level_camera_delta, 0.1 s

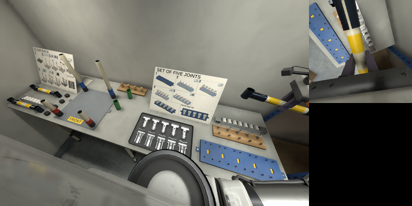R 555 352 277, 1 100 0, 50 0 87, 27. Base. Camera 621, 0 77 64, 100 0 0

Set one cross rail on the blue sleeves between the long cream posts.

R465483479500506501489 B500500500
